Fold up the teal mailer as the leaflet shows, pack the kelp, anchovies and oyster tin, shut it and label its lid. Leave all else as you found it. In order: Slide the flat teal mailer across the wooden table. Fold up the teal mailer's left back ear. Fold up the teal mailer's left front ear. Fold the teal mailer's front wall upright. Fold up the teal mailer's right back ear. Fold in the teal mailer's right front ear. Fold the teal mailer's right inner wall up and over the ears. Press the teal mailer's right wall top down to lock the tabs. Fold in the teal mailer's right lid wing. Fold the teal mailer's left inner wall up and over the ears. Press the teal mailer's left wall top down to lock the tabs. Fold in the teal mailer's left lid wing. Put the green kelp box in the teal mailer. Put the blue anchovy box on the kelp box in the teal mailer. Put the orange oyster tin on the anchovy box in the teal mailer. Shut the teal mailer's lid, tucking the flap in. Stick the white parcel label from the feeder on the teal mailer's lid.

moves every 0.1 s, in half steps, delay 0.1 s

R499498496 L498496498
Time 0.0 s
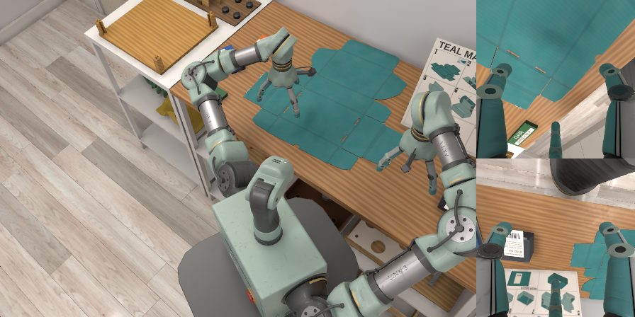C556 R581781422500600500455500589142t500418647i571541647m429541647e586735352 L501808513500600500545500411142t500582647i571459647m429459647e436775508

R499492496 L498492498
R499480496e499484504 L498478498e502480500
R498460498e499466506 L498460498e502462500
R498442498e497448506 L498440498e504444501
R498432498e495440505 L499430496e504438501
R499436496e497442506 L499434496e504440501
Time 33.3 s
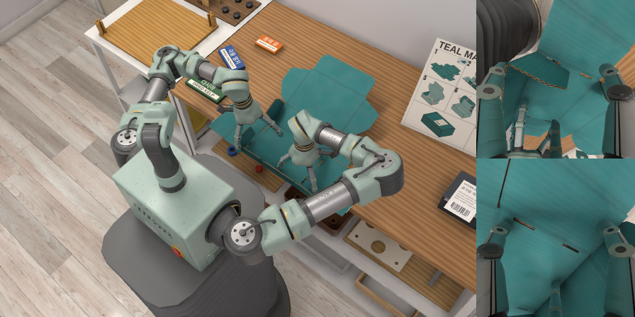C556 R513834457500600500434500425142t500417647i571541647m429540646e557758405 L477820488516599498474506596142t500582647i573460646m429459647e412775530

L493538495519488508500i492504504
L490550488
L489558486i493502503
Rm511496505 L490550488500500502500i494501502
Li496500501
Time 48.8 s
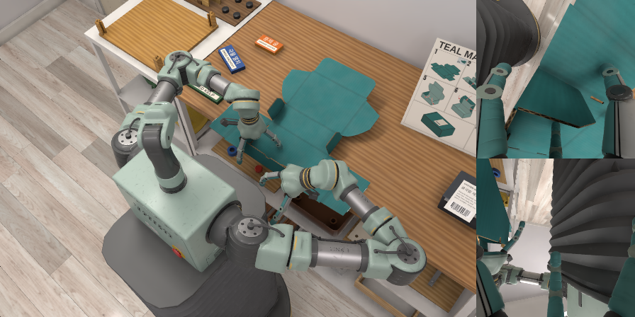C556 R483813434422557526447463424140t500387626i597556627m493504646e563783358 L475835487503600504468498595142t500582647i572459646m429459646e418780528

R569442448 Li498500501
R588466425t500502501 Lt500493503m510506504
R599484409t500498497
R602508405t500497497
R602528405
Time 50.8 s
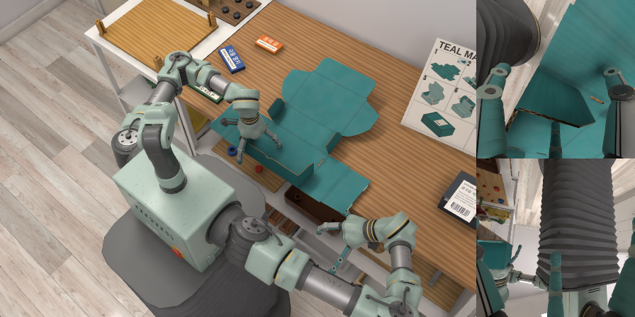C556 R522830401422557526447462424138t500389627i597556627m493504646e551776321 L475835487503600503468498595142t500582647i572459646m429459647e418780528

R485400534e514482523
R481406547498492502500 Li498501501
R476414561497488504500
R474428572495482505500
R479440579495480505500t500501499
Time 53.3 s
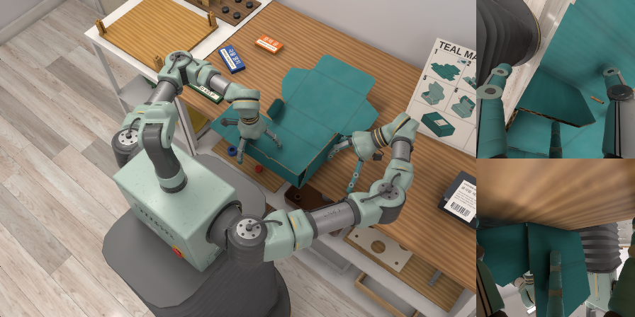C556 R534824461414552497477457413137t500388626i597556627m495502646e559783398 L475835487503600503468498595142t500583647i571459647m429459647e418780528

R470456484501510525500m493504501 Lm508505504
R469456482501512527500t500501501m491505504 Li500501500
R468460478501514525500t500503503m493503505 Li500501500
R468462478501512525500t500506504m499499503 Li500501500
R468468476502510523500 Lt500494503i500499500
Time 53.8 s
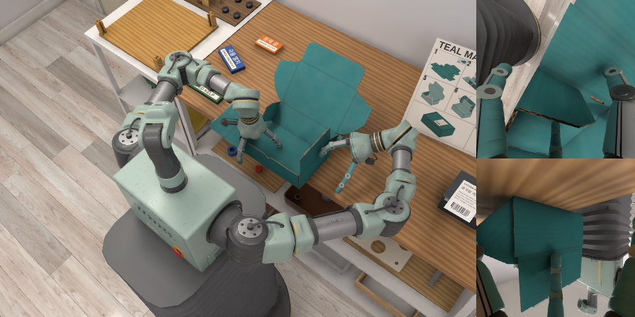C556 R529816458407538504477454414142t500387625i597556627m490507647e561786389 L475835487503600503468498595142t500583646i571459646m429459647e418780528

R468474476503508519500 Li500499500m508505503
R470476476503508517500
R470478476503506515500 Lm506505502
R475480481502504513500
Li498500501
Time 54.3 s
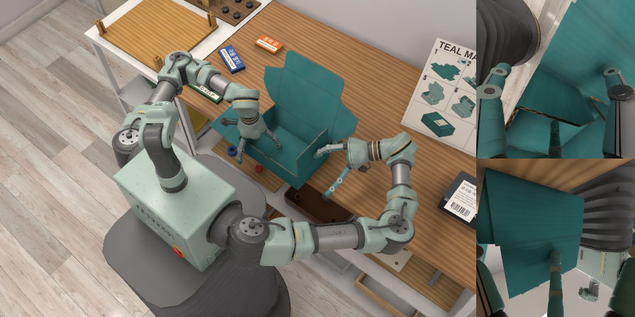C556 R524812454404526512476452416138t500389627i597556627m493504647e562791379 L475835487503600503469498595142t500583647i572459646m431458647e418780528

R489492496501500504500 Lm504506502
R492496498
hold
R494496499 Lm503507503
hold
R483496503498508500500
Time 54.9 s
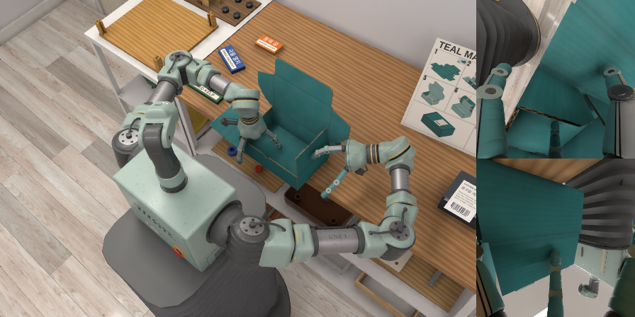C556 R522810453404523514476451416138t500389627i597556627m493504647e562792377 L475835487503600503469498595142t500583647i571459647m431458647e418780528

R472498507496520499500e502502468 Lt500494502m502507502
R462498509491530496500
R459500512489534492500
R459504514486534487500t500499500m499500500
R462510515485532483500m497501501 Lm501507501
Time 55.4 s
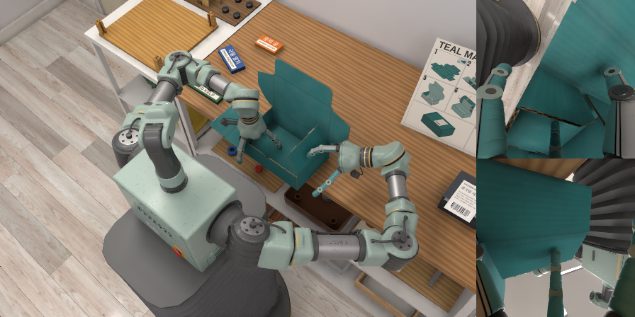C556 R518810455408527528462450422137t500389627i597556627m495504646e562791370 L475835486504600503469498595142t500583646i571459647m431459647e418780528

R464516516492530480500m495501501
R469524514501528476500t500502502m493502503
R471528511507522473500t500504503m492501503 Lm501506501
R476530508508516469500t500506504m494499503
R479530504504508466500 Lt500493503m500506502
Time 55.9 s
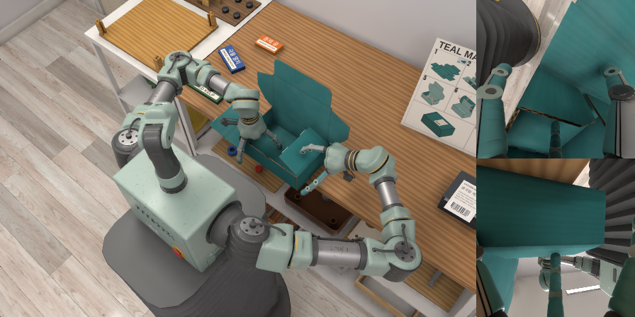C556 R514814458420541544440457432142t500388626i597556627m488506648e562789362 L475835486503600503470498595142t500583646i571459647m430459646e418780528

R482528501501506465500
R482522499496510469500
R482512497491520474500 Lt500493502
R482506497486526477500
R485500495481530480500 Lm500507501
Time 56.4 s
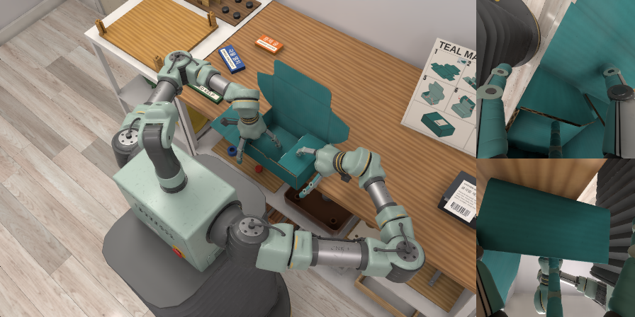C556 R512818458435557550427471438142t500391628i597556627m485505650e563785360 L475835487503600503470498595142t500583646i571459647m430459647e418780528

R487498495477530481500 Li499501500
R487498495473530481500
R486498497471528480500 Lt500492503m499507501
R486500499471528480500
R491500502469526482500t500497498m503500500
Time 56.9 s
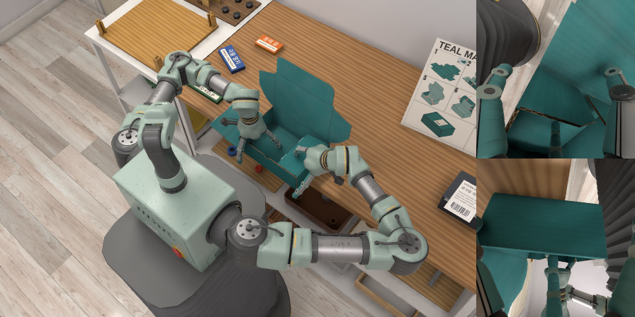C556 R510818458453572551413474458141t500392629i597556627m484504650e564778362 L475835486503600503470498595142t500583646i570460647m429459647e418780528

R493500505469524482500m504500499
R495502505467522481500
R495502505467522481500 Li500499500m500506500
R497504506465520481500
R497504507465520481500 Lt500491503i501499500
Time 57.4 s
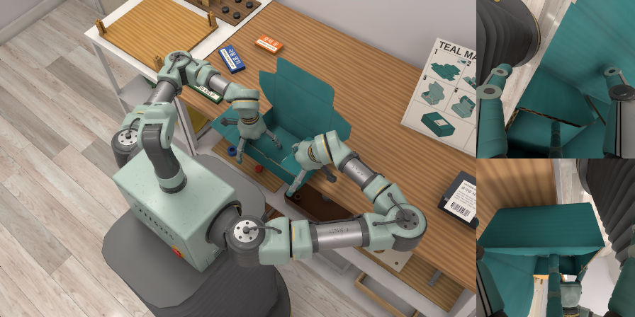C556 R510819458470586540405478477142t500388626i597556627m486504649e565770374 L475835487503600503470498595142t500583646i570459646m429459646e418780528

R498506508463516479500
R500510508464512477500e481446588 Lm500506502
R502514509466506477500 Li499501501
R504518509466500475500 Lm501506502
R509526506470494478500 Li498501501
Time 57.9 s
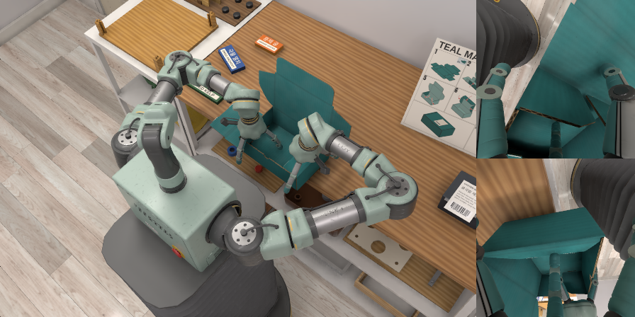C556 R510821458486597521401487490142t500388626i597556627m488505649e562761390 L475835487503600503470498595142t500583646i572458646m428459646e418780528

R515534505475486481500 Lt500491504i498501501
R522538500481482484500
R527538497484478487500 Li498501501m502506502
R530532492486476489500
R533524488488474490500
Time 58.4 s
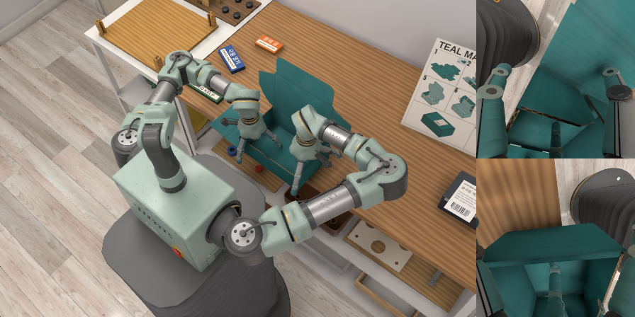C556 R514828458496600505402497481142t500388626i597556627m488505649e559757401 L475835487503600504470497595142t500582647i571459647m428459646e418780528

R527514489491480492500
Rm503498499 Lt500492502
Lm503506502
hold
Li499501500
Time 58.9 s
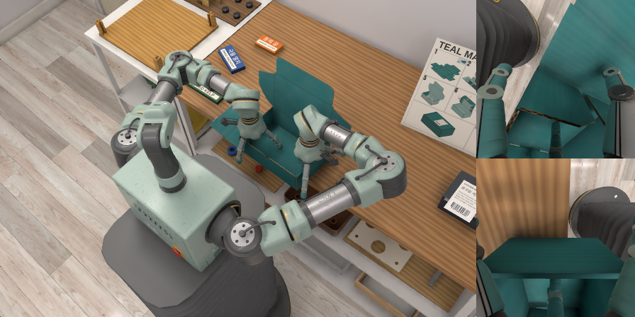C556 R517830457500600500404500471142t500388626i597556627m485508650e558756402 L475835487503600504470497595142t500582646i571459647m428459646e419780528

Lt500493503m503506503
Rt500501502i498499503m498501499
Rt500513511i487492512m493504499 Lm504506503
Rt500522516i485491513m495504499
Ri485491512m497502498 Li501500500
Rt500524512i484491510m497502498 Lm503506502
Rt500525510i483490509m500500497 L496520499493498507500t500493502i500499500
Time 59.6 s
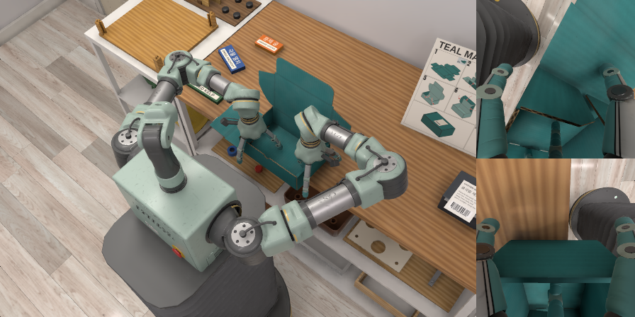C556 R518830457500600500404500471127t500407641i584548639m478512649e558756402 L475835487503600503470498595142t500582647i570460647m429459647e418780528

Rt500526508i483490508m507496501 Lm503506501
Rt500526506i482490507
Rt500526503i482490505
Rt500525501i482490504
Rt500519498i482490502
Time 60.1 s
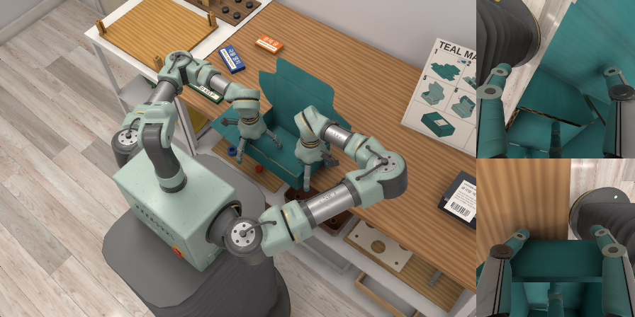C556 R518830457500600500404500471078t500448654i558533652m481511650e558756402 L475835487503600503470498595142t500583646i571459646m429459646e418780528

Rt500514497i482490501
Rt500512495i483490499 Lm504506503
Rt500514494i487492498
Rt500516493i491494497 L496520501t500492503
Rt500510496i481489494m509495496
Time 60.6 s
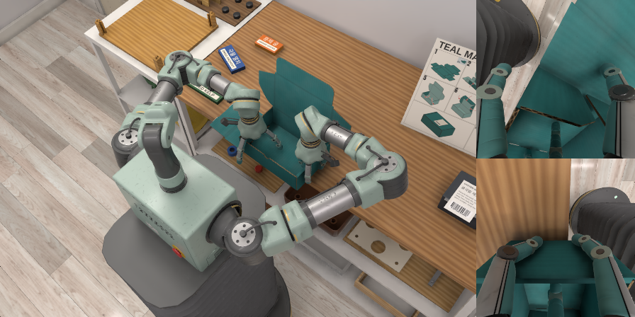C556 R518830457500600500404500472044t500468650i532518653m481511650e558756401 L475835487503600503470498595142t500583646i571459646m429459646e418780528

Rt500507498i481490495
Rt500505498m509494496
Ri486495496
Ri486496496m508495496 Li499501500m504506502
hold
Ri486497497m508496497
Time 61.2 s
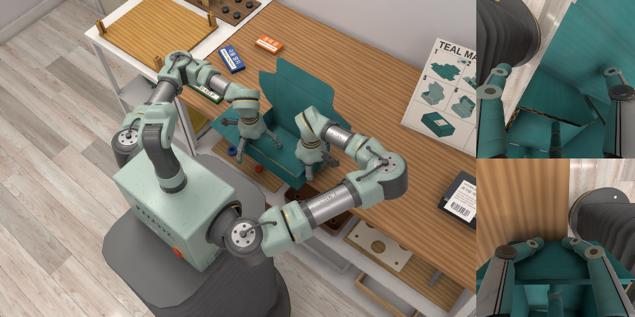C556 R518830456500600500404500472034t500470648i521507650m480510650e558756401 L475835487503600503469498595142t500583646i571459646m429459646e418780528

Ri486497497m508497497 Li499500501
Rt500505499i485497497 Lt500491503
Ri484496496 Li499500501
Ri484496496
Rt500513495i478493489m518491491
Rt500523490i466487479m531483481 Lm505506503
Rt500532484i457483466m540478469
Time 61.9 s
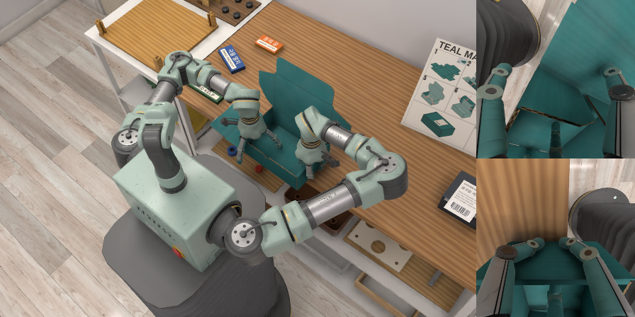C556 R518830456500600499404500472030t500471648i518503651m480510649e558756401 L475835487503600503469498595142t500583646i571459647m429459646e418780528

R495496507502498500500i461488471 Li499500500
Ri469496479m532483474 Lm505505503
Rm529484476 Lt500490504i499499500
hold
Li500499500
Lm505504502
Ri470498480m529483475 Lm505503502
R491492506
R493492505
R498492502502496500500t500521488i470499481m529482475
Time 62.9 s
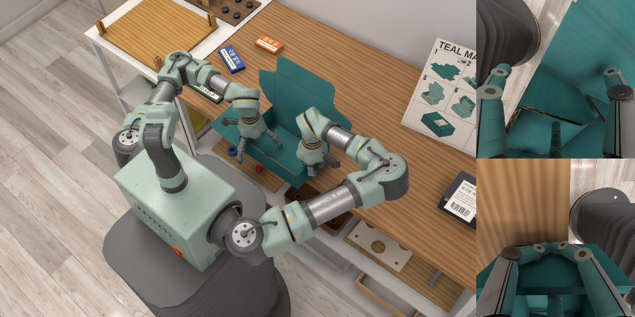C556 R519831456500600499404500472008t500483644i506493643m490503644e558756401 L475835487503600503468498595142t500583647i571458646m429460647e418780528

R498498502 Li500501500
R498508502 Lm505503502
R496510501500496500500
Ri471500481m529482475
Li499500501m505502503
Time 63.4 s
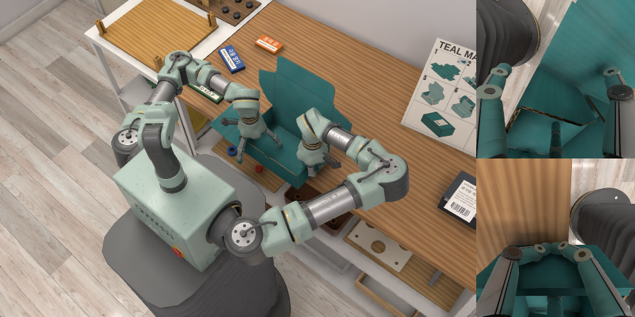C556 R519831456500600500404500471007t500484643i506494644m490504645e559757400 L475835487503600503468498595142t500583647i571459646m429460647e418780528

Lt500491503
R495508503500498500500
Ri471501483m529481475 Lm505502502
hold
Rt500517490i475497484m525483479
R498506502t500507497i489500495m512492493 Lm505502501
R500504500t500499500i500501500m500500501 Li499501500
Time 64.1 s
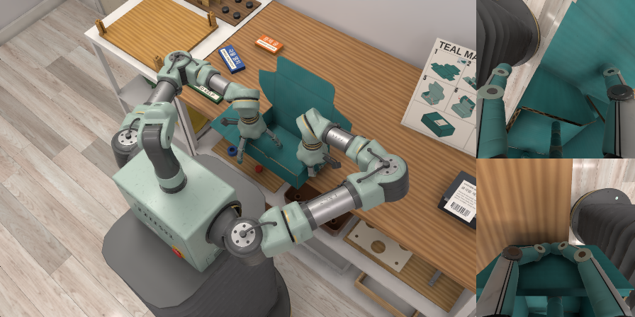C556 R519832456500600500404500471007t500484643i506494644m489504645e559757400 L475835487503600503468498595142t500583647i571459647m429460647e418780528

R502502498t500498500i501501500m499501500
R503500496t500497500i502502500m498501500 Lm505501502
R503498496t500497500i503502500m498501499
Rt500491501i513511501m492506499 L494520497t500492502
Rt500492502i514515502m491507500
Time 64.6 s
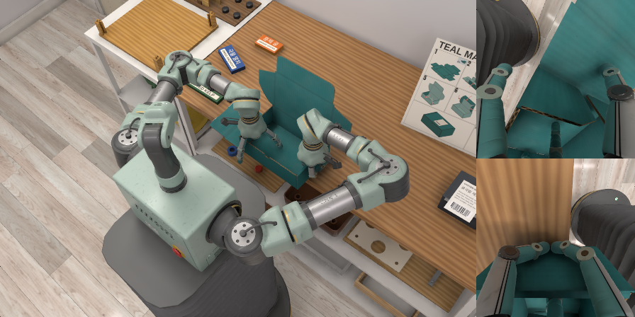C556 R520832455500600500405500470015t500480644i509496644m485506646e559757400 L475835487503600503468498595142t500582647i571459647m429459646e418780528

Rt500495502i511513502
Rt500501501i505508501m497503501
Rt500502501i502504501 Lt500492503
Rm501500501 Li501500500m506502502
hold
hold
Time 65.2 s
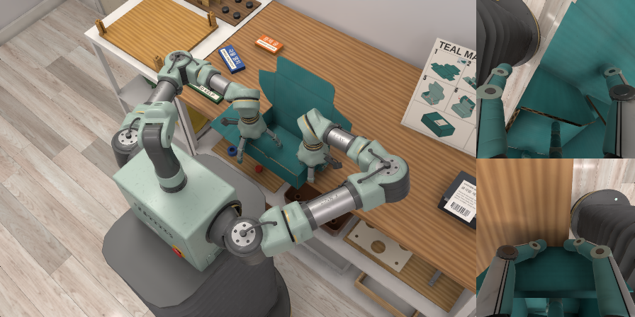C556 R520832455500600500405500470034t500475647i522512646m478513647e559757399 L475835487503600503468498595142t500583646i571459646m429459646e418780528

R500498498 Lt500491503i499500500m506502503
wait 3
R500462500
R500426502 Li499500501
R501396504 Lt500491504
R499392506 Li499501501
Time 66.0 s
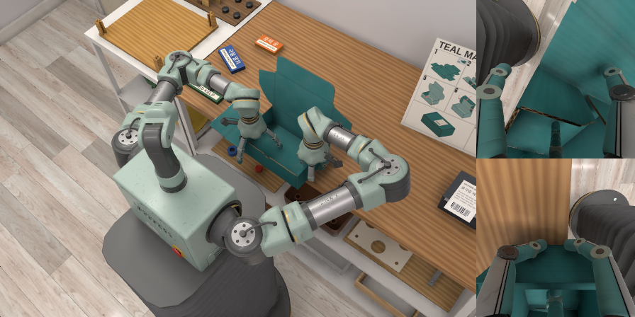C556 R520827455500600500405500470034t500475647i522512646m478512647e559754398 L475835487503600503468498595142t500583646i571458646m429459647e418780528

R493410517
R483438525
R481470527 Lt500491503i498501500m506501502
R483492523
R491510515
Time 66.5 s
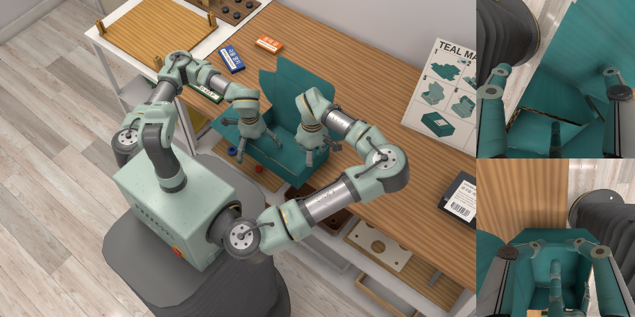C556 R518812458500600500405500470034t500475647i522512646m478512647e556745400 L475835487503600503468498595142t500582647i571459647m429459647e418780528

R495518507
R498522502
R500522500 Lt500492502i501500500
R500526500
R500532498i500501501
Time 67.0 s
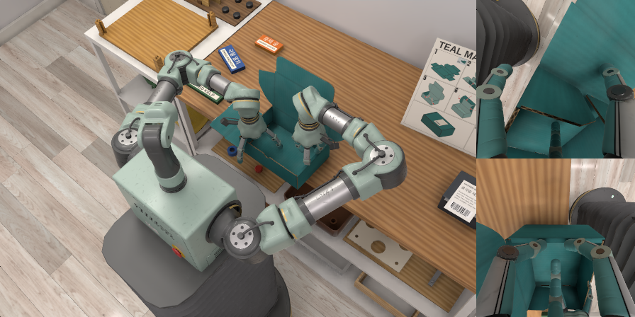C556 R517814460500600500405500470034t500475646i522512646m478512647e556746402 L475835487503600503468498595142t500582647i570459646m429459647e418780528

R500532498 Lt500492503i500500501
Rt500499501
Ri501501501m501499499
Rt500503499i496498499m506496497
Rt500507498i491494497m511493495 Li498501501
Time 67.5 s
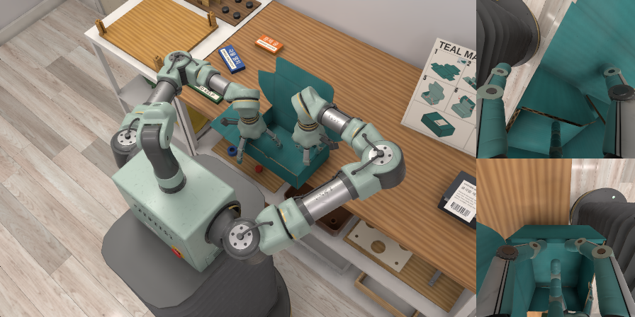C556 R517814460501600500405502470033t500476646i522513645m479512647e556746403 L475835487503600503468498595142t500583646i572459647m429459647e418780528

Rt500512496i485491494m515491492
R496520497t500513495i485490493m515492492
R493490495t500506499i494497498m505498498
R491460494t500493504i509505504m490506505
R496444497t500484506i516510507m481511508
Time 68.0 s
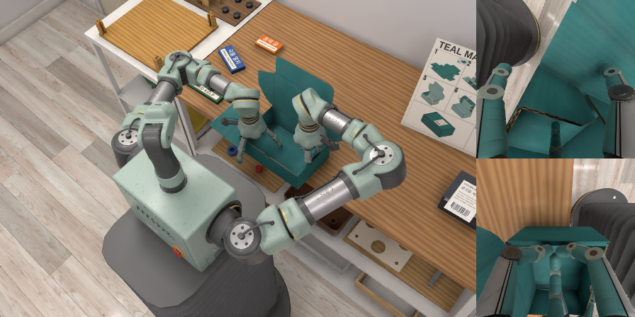C556 R518816460501600500405501470002t500488640i508504639m495503639e556747403 L475835487503600503468498595142t500583646i571459647m429459647e418780528

Rt500486504i515509506m483510506
Li498500500
hold
hold
hold
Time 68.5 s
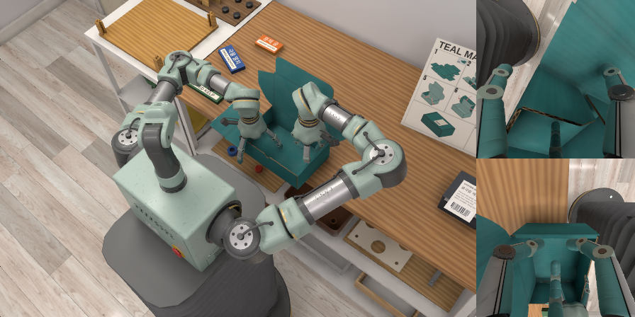C556 R517809460500600500405500470041t500471646i525514647m476514646e555743402 L475835487503600503468498595142t500582647i570459647m429459647e418780528

R521494498510498512500t500504500i496498500m503498500 Li501500500
R540490495520496524500t500505500i496497500m504498500
R557488491528494534500i495497500
R563488488533492539500t500505500i495497500m504498500 Li500501500
R565488488533492541500t500504500i495497500m504498500
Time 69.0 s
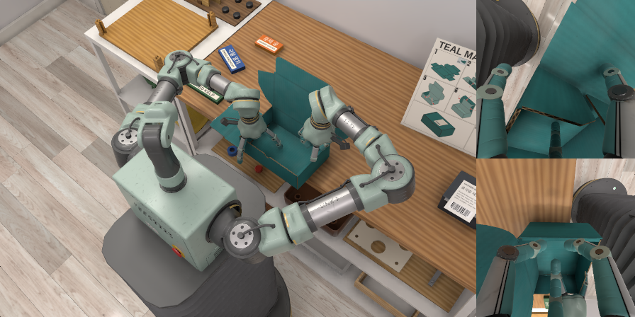C556 R522808459488599510406492468032t500476646i520512647m479512646e559747393 L475835487503600503468498595142t500582647i571459647m429459647e418780528

R565488490535492541500t500505500i495497500m504498500
R565490490533494541500t500505500i495497500m504498500
R565490492533494539500t500505500i495497500m504498500 Lm505502502
R565490492533494539500t500505500i495497500m504498500
R564492494533492539500t500505500i495497500m504498500
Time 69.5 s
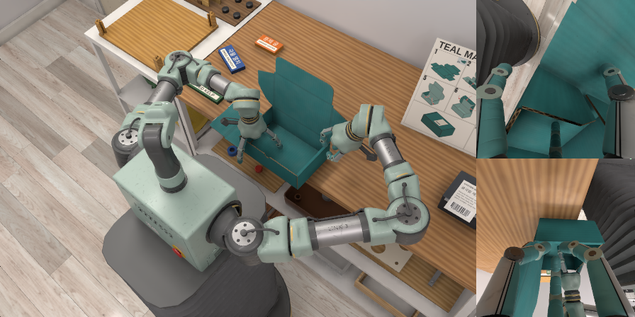C556 R534806458461587529412474459017t500483646i513507647m485509646e565759373 L475835487503600503468498595142t500583647i571460647m429459647e418780528

R564496498533492541500t500505500i495497499m504497500 Li500499500
R564500504533490543500t500505500i495497499m504497500
R563502510531490543500t500505500i495497500m504497500
R560504518529488540500t500505500i496498500m504498500
R546504537524486533500t500505500i497498500m505498500
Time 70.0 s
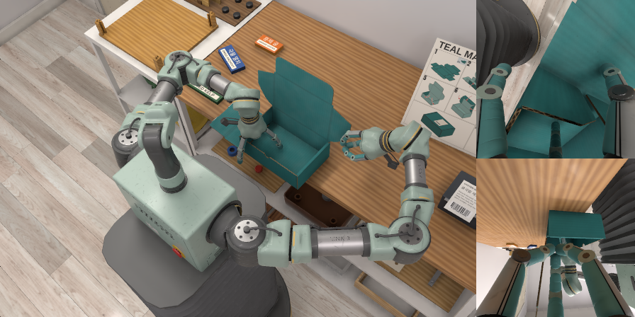C556 R546805458437565543425461447002t500491647i506504647m490505647e565770365 L475835487503600503468498595142t500583646i571459646m429459647e418780528

R526504556517482526500m505498500
R494502562511478516500t500504499m505497499
R463500554506476511500t500505497i493495496m505497497
R446500524506478511500t500506497m505496496 Li500501500
R440500497506486513500e498514502
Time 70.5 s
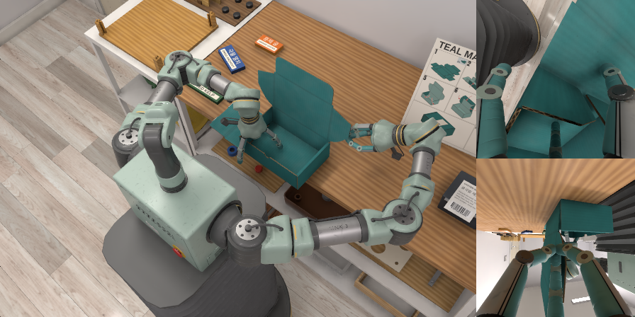C556 R548805468422550539439456434000t500493647i506504648m493504647e564776380 L475835487503600503468498595142t500583647i571459646m429459647e418780528

R437500476508500512500m505497497 Li499501500
R435498467506516509500
R432498471505530507500t500505497i493497496
R433498479501542504500
R434496491500548502500i494498497 Li500499500
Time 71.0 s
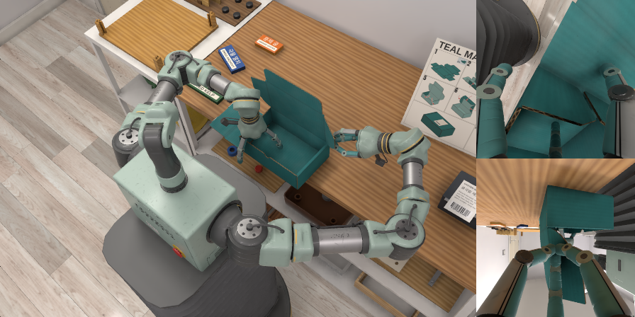C556 R537806464422543545438455435000t500492647i506503647m493504647e564779372 L475835487503600503468498595142t500583646i571460646m429459647e418780528

R436496502500552502500
R443494511500554502500 Lm504502502
R448496518502554502500t500505497i494498497
R455496524502552500500
R462496529502550500500e502462492
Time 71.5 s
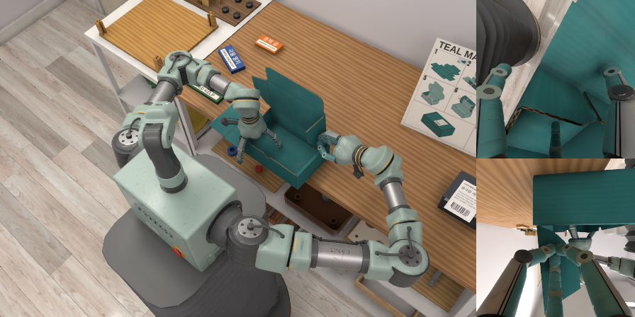C556 R527806465442543569420455461000t500492647i506503647m494502646e564780355 L475835487503600503468498595142t500583646i571459646m429459647e418780528

R470494531502544500500t500506497i493497495m506498497e504448509 Li500500501
R476494528502536500500t500516491i480489486m518491488
R479494524502530500500t500525483i470483473m529484476
R479496523502528502500t500528481i467481469m531482471
R483496525500530502500e502540523
